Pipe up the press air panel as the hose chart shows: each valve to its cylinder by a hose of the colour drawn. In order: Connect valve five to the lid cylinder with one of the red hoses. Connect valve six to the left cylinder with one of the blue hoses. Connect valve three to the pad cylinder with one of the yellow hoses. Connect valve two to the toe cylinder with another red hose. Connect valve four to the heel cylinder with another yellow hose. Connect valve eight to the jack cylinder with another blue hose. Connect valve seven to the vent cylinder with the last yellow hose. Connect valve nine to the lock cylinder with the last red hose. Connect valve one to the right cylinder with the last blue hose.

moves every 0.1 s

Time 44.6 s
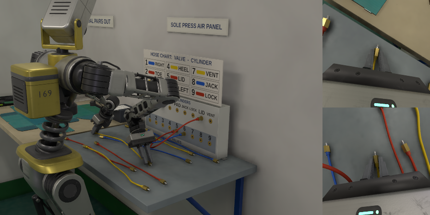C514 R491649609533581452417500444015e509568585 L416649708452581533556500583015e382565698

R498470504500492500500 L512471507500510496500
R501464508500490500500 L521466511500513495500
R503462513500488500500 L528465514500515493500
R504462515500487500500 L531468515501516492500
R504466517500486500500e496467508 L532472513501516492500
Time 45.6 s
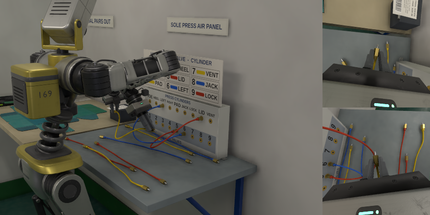C514 R494617623551581471450500413015e509542589 L444623718498587548589479541015e376554699

R503486518500487500500 L526496501501516491500e495495500
R503487518500487501500 L526499499500516491500
R503489517500486501500 L524501497500517491500
R503490517500486500500 L524502496500517491500
R503492517500486500500 L523504494500517491500
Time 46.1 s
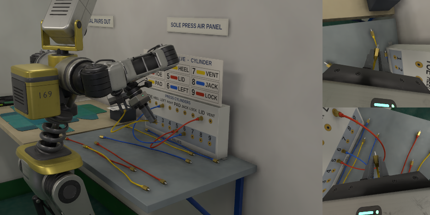C514 R495610632556582484474500403015e507537589 L457623717527585545592464513015e374553699

R503494518500486500500 L522505493500516491500
R503495518500486500500 L521507492500516490500
R503496518500485501500 L521508490500517490500
R503496518500485501500 L520509488499517491500
R503497518500485500500 L520509487499516491500
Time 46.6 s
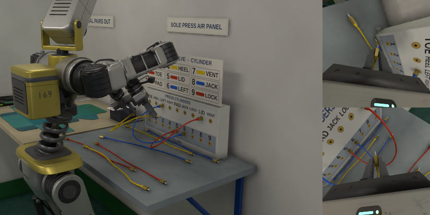C514 R497608642557582500500499400015e507535589 L468626712553578532585449486015e372557698

R504499519500485500500e503501498 L520510485499516491500
R504500519500485500500e504504498 L520510483499517490500
R506500520501484500500 L520510481499517490500
R506500521501483500500 L519510480499516491500
R508500522500483500500 L520509478500516491500
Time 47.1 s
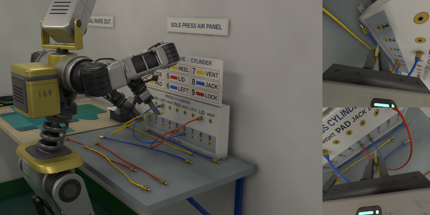C514 R500607652555582517529500404015e508536588 L479632703573568511567435463015e376560698

R510501523500482499500 L520508476500516490500
R513502526501481499500 L522506474500516490500
R515503526501482500500 L524504474500515491500
R518506523501486500500 L524503481500511494500
R517509519501490500500 L521503489500507496500
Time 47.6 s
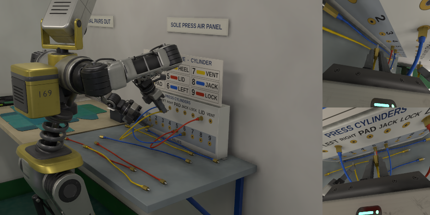C514 R507609665548581533557500418015e510538586 L491635690583555490544426449015e386564698

R513507513 L515501497500504498500
R508502508 L509500503
R504500504 L505500504
hold
hold
